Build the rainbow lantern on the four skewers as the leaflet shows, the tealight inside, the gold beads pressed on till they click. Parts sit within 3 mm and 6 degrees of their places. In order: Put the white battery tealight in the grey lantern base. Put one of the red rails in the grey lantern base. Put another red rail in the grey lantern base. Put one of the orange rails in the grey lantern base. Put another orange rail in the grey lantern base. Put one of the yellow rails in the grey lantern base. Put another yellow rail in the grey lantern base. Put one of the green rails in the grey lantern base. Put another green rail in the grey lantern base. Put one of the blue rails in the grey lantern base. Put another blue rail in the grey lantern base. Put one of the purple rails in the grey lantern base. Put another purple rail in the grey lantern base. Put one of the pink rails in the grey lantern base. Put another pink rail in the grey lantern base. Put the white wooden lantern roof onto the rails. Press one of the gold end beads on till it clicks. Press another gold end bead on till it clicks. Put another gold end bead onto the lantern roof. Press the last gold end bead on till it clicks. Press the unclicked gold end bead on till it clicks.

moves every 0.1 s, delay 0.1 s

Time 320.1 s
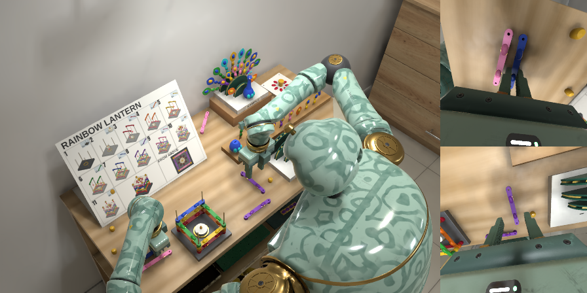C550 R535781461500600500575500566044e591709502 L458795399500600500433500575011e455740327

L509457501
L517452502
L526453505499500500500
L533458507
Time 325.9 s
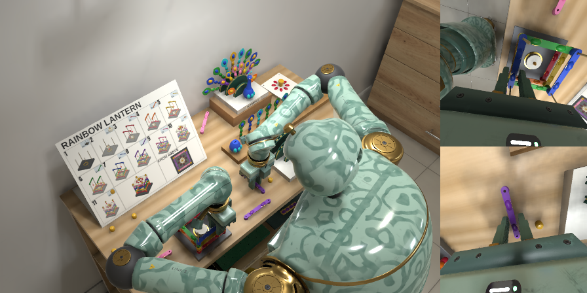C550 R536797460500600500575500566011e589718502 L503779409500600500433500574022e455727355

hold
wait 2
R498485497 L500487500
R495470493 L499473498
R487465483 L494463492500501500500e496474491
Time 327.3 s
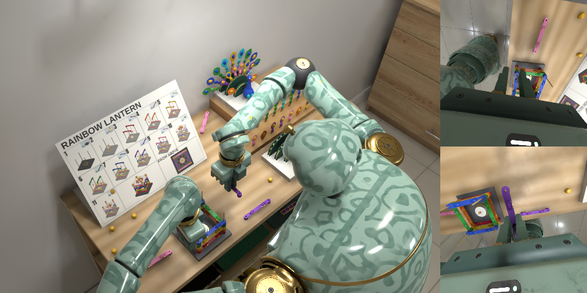C550 R513763433500600500574500567011e562701488 L483760385500600501443500582022e452715323

R477484472500500500500 L473517466500505501500
R483498479 L478513473500504500500
R489509487 L485509481
R495510495 L493504491499501501500
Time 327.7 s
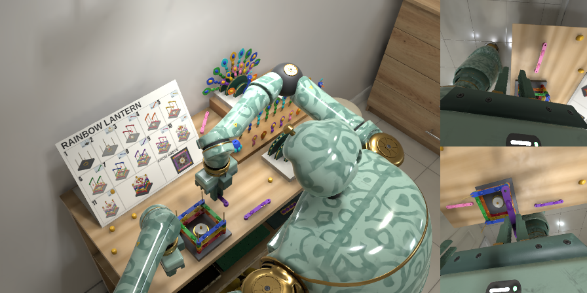C550 R504759422500600500574499567011e551697477 L472766371501600501449500586022e458720302

R499506499 L498501498
R501502500
L501500500500500500500
hold
hold
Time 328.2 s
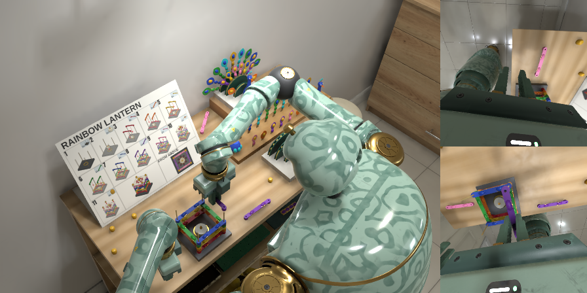C550 R503761421500600500574500567011e549699476 L471767370500600500450500586022e459721299

R501502500
R501505499
R500509499
R500511500
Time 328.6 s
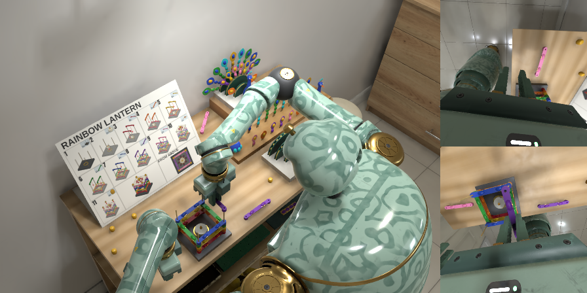C550 R503763421500600500574500567011e549699476 L471767370500600500450500586022e459721299

R501508500
hold
hold
hold
R500508500
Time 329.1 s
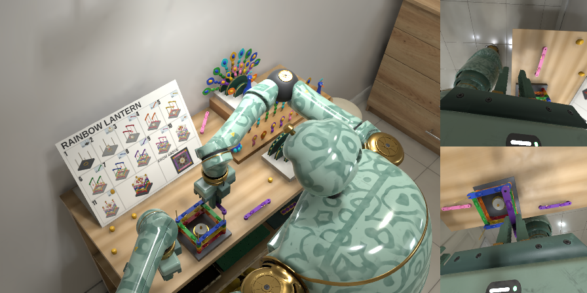C550 R503765421500600500574500567011e549701476 L471767370500600500450500586022e459721299

R500517500
R500520500
R500518500e498515501
R500514499
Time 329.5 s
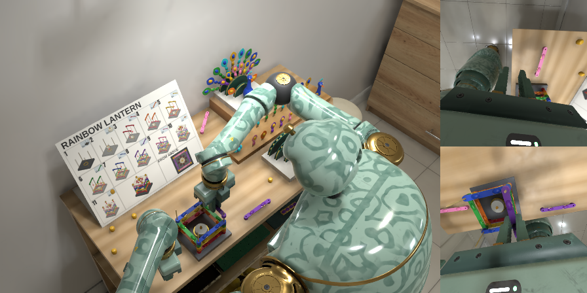C550 R503771421500600500574500567011e548705476 L471767370500600500450500586022e459721299

R501509499500500500511
R501505500
hold
hold
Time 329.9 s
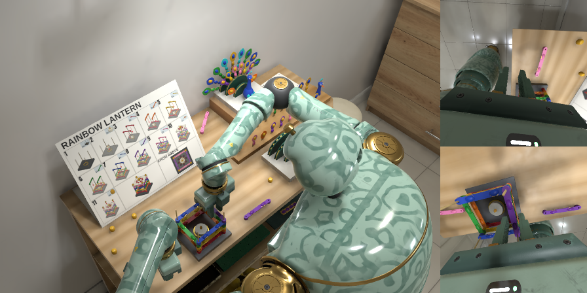C550 R503776421500600500574500567022e547709476 L471767370500600500450500586022e459721299

hold
hold
R500488499
R500476499
R501467500
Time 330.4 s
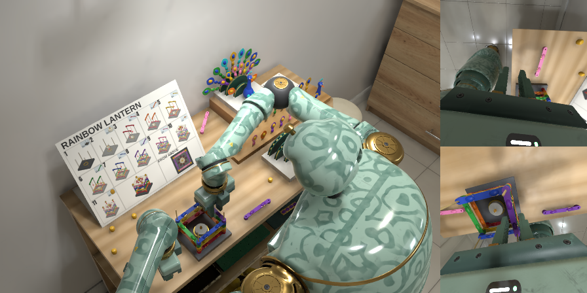C550 R503774421500600500574500567022e548707476 L471767370500600500450500586022e459721299

R501463500
R501468500
R501478500
R500489500
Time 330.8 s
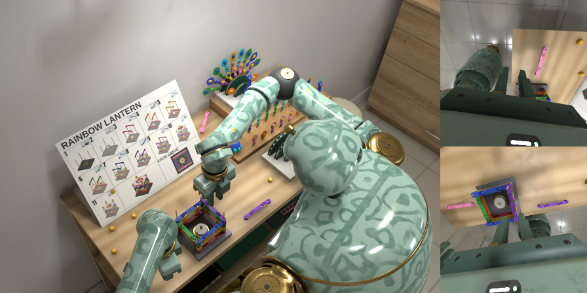C550 R503760421500600500574500567022e549698475 L471767370500600500450500586022e459721299

R500497500
hold
hold
B500496504
B501484514
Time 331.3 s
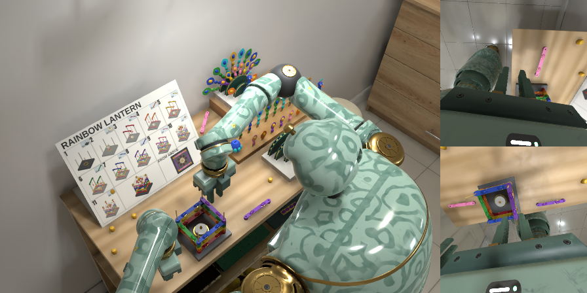C550 R503757421500600500574500567022e550697475 L471767370500600500450500586022e459721299

B503468526
L502498502 B505457535
B506453539
B505456536
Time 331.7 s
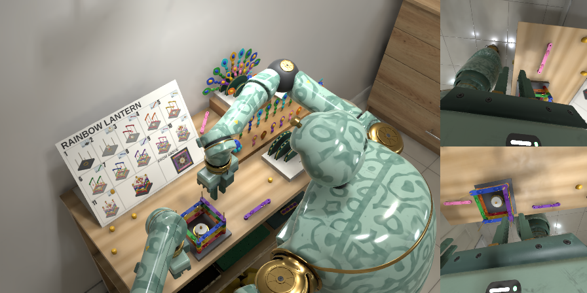C550 R506757425500600500570500572022e549697482 L477767372500600500444500583022e470721300

B504467527
B502484514
hold
hold
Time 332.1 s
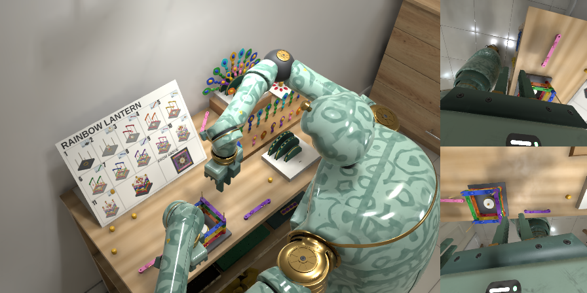C550 R509757431500600500563500577022e547697491 L485767376500600500437500578022e484721303

hold
hold
hold
hold
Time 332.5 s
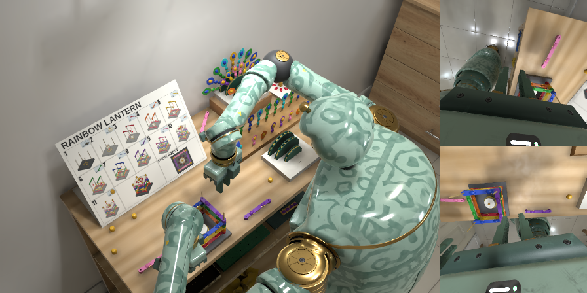C550 R508757431500600500563500577022e546697491 L484767375500600500437500578022e484721303

hold
hold
R499502513499504501500 L508491509
R497504527498509502522 L516482518500500500522
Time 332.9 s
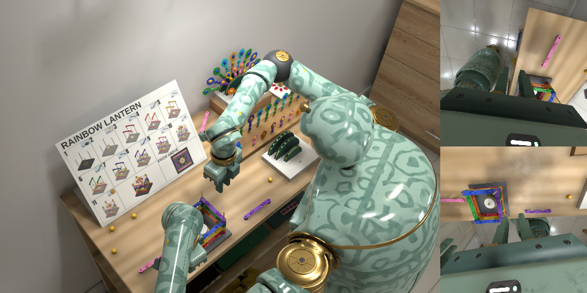C550 R508757430500600500563500577022e546697491 L484767375500600500437500578022e484721303

R495505540497513503500 L523478528
R494506547497516503500 L528478534
R493507549497517504500 L531485537
R493507550497516504500 L533493539
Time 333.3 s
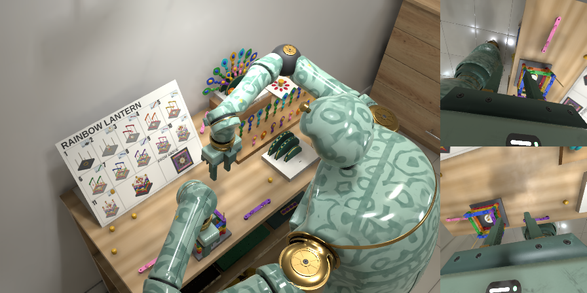C550 R506760446496600496577505564044e555700503 L494758386499600500437500578044e476715317

R494507550498516504500 L533498540
R494507550498517504500 L534499540
R493507549499517505500 L534501540
R493506549499517505500 L533504541e503499560
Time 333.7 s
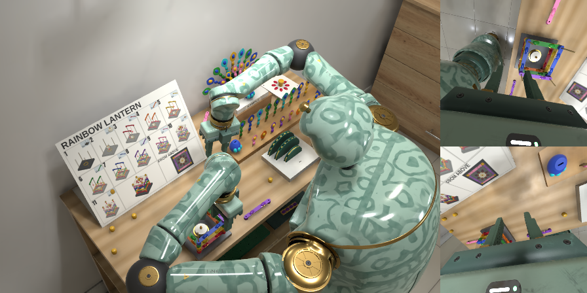C550 R503763468489599494590513542044e567705514 L508757404499600499437500578044e470709343

R493506550499516505500 L532513539e506509556
R494507550499516505500 L530522536e509517551
R494508550500516505500 L528527534
R493509550500517505500 L526529532
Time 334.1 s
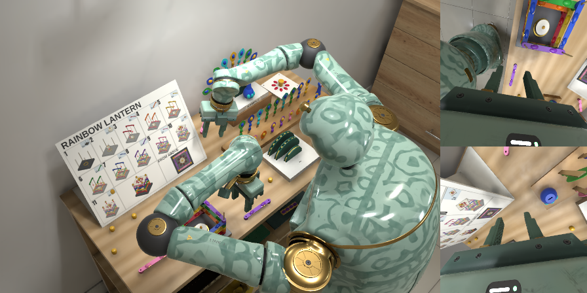C550 R500766490480598496596520518044e577709521 L522762421499600499437501578044e473711368

R494511548500516505500 L523528528
R495514545500515505500 L519526523
R495516539501513504500 L513523516
R496517532501511503500 L508519509
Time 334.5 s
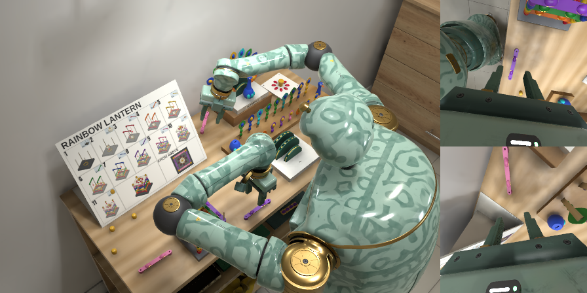C550 R498772512473596501596527494044e583714524 L532774433499600499437501578044e479720384

R497517521501507502500 L504512504
R498515513501504502500 L501506501501501500500e501511499
R499510505
R500505501
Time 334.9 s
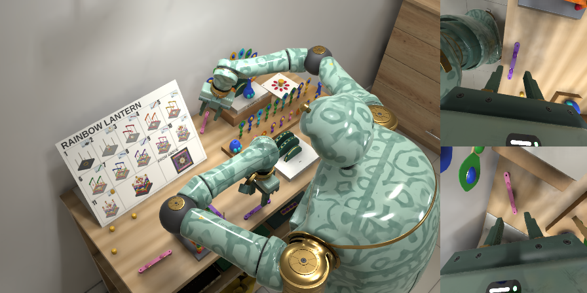C550 R496779523470595505594531483044e584719524 L534780436500600500437500578044e481726387

hold
L501500500
hold
hold
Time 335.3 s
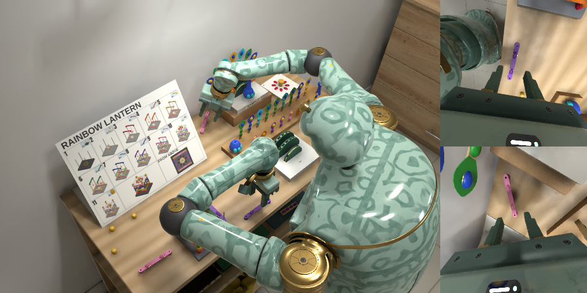C550 R496781523469595506594531483044e584719524 L534781436500600500438500578044e481726387

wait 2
L498518498500499500482
L496535496
L497534496500499499500
L500524498
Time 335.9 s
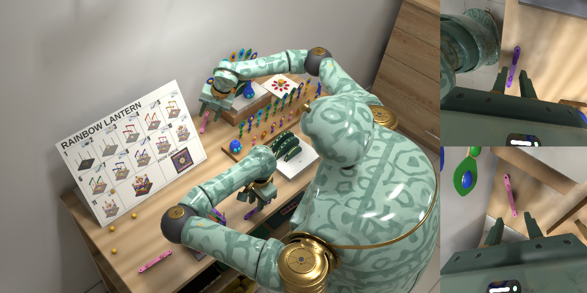C550 R496781523469595506594531483044e584719524 L533790435500600500437500577026e481732385

L501514499
L501507500
hold
hold
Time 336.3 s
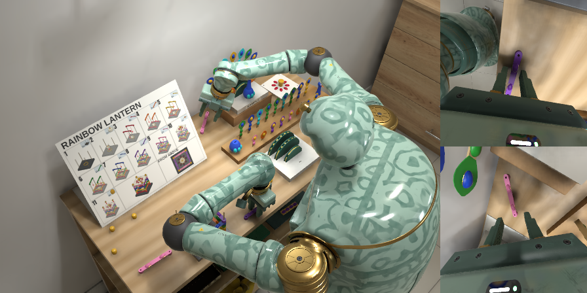C550 R496781523469595506594531483044e584719524 L533796434500600500436501577026e482738383

L500499499500500500474
hold
hold
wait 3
L500486500
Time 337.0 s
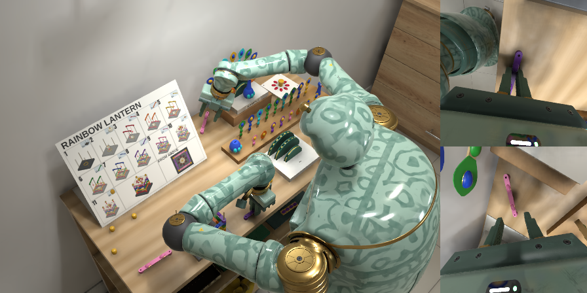C550 R496781523469595506594531483044e584719524 L533796434501600500436501577011e482738383

L498470499500502501500e495480502
L491461495500508501500
L484458492500514500500
L480458490500517500500
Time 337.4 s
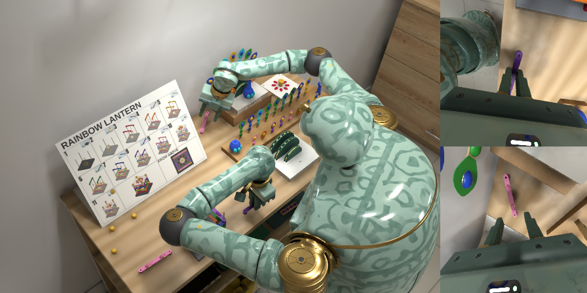C550 R496781523469595506594531483044e584719524 L531785434500600500441500581011e480731383

L479461489500518500500
L479464489499518500500
L479468489499518500500e493485482
L479476489500518500500
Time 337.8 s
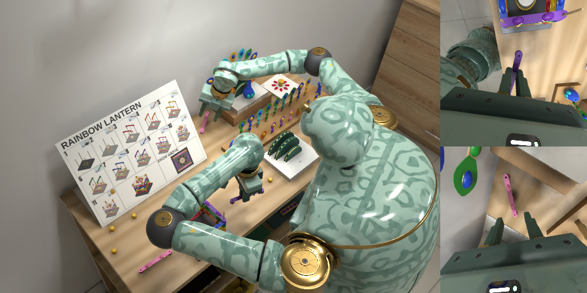C550 R496781523469595506594531483044e584719524 L522768429500600500464500593011e475719374

L478483489500518501500
L479486489499518501500
L479488490499518500500
L479490490500518500500
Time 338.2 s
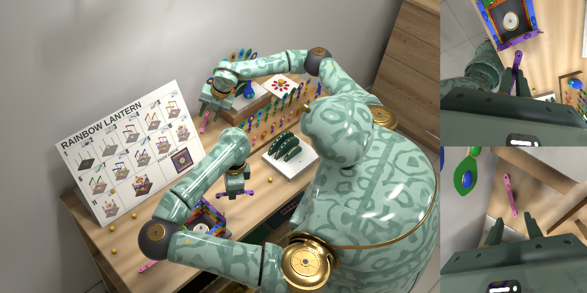C550 R496781523469595506594531483044e584719524 L513759424500600500492500600011e472717366

L479492489500518500500
L479495489500518501500
L479498490500517501500
L479500490500517500500
